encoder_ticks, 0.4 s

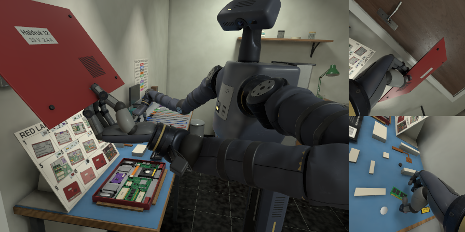R joints 27 46 32 49 55 -99 -89, 448 -621 44, 1 0 -100, 69 72 0, 25, tips 17 19 106, 16 74 108, 6 44 74, -10 40 66, -21 39 60. L joints 47 90 -67 139 -55 -55 -60, 482 321 443, 49 -14 86, -86 3 50, 0, tips 15 -41 124, 21 -53 125, 5 -51 125, -11 -48 118, -28 -53 108. Torso joints 708. Base. Camera 376 724 522, -11 -95 -29, -99 10 4
2354,2568,2411,2608,2678,920,1030,25,17,19,106,16,74,108,6,44,74,-10,40,66,-21,39,60,2587,3077,1288,3631,1424,1426,1361,0,15,-41,124,21,-53,125,5,-51,125,-11,-48,118,-28,-53,108,708,0,0,2048

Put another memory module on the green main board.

2364,2567,2396,2538,2670,961,983,25,16,19,107,16,75,107,6,44,75,-10,40,66,-21,39,60,2587,3077,1288,3631,1423,1424,1361,0,18,-79,101,19,-33,115,5,-38,117,-12,-46,116,-27,-53,108,708,0,0,2048
